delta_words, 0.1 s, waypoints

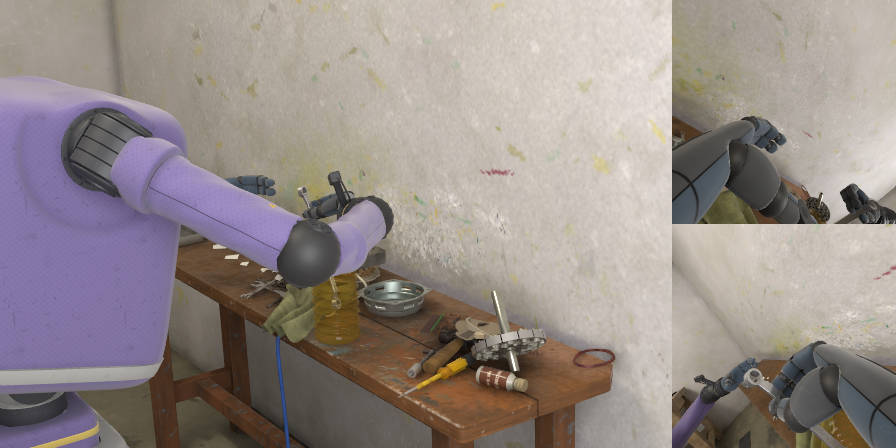R -67 508 1918, -82 27 50, 51 -2 86, 6, tips 17 28 105, 26 50 106, 7 50 106. L -204 521 2139, 59 -1 -81, -81 2 -59, 83, tips 17 11 104, 26 -92 107, 7 -92 107. Camera 1369, -1 27 96, 100 6 0

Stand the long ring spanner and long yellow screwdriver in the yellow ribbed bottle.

R right 2 down 37 near 3 tipnear 1 tipright 1 close 6t504532484i500479487m500488494 L right 0 tipaway 0
